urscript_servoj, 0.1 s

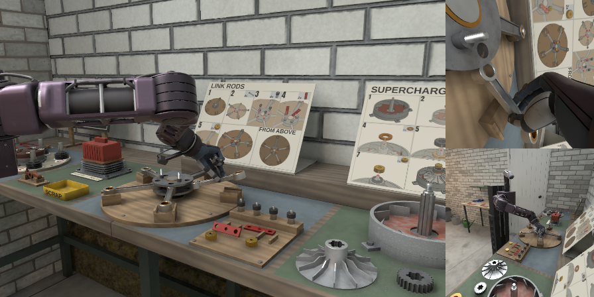R joints 96 42 -116 104 32 -62 47, 592 -192 77, 29 -53 -80, 89 46 1, 10, tips 13 27 104, 20 50 106, 5 50 105, -8 36 47, -18 35 43. Torso joints 634. Base. Camera -120 -917 384, 69 69 -22, 70 -71 -1
servoj([1.6728, 0.7300, -2.0284, 1.8085, 0.5655, -1.0812, 0.8184])
rq_move(223)
set_thumb([0.013, 0.027, 0.104])
set_index([0.020, 0.050, 0.106])
set_middle([0.005, 0.050, 0.105])
set_ring([-0.008, 0.036, 0.047])
set_little([-0.018, 0.035, 0.043])
set_torso([0.634])
set_base([0.000, 0.000, 0.0000])

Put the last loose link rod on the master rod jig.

servoj([1.6723, 0.7462, -2.0153, 1.7928, 0.6094, -1.0341, 0.8023])
rq_move(255)
set_thumb([0.014, 0.044, 0.098])
set_index([0.018, 0.040, 0.102])
set_middle([0.005, 0.042, 0.102])
set_ring([-0.008, 0.036, 0.046])
set_base([0.000, 0.000, 0.0001])
